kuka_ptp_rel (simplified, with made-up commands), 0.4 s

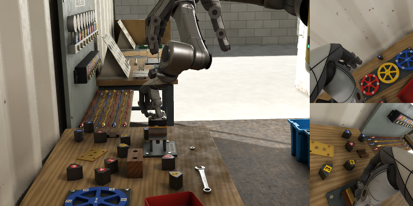R joints 90 47 -115 125 55 -86 158, 570 -191 975, 0 1 -100, 60 -80 -1, 9, tips 17 33 122, 18 69 124, 7 47 80, -11 43 71. L joints 85 102 -67 122 -92 67 -136, 500 344 1265, 0 0 -100, -100 0 0, 104, tips 9 10 133, 25 -112 135, 6 -113 135, -11 -113 131. Torso joints 829. Base. Camera 570 1071 1349, -1 -97 -25, -100 2 -2

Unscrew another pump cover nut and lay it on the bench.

R: PTP_REL {A1 -0.03, A2 -0.26, A3 0.18, A4 -0.27, A5 0.48, A6 -0.21, A7 0.02}
R: GRIP(9.3)
L: PTP_REL {A1 -0.09, A2 0.04, A3 -0.06, A4 -0.11, A5 0.03, A6 -0.14, A7 -0.15}
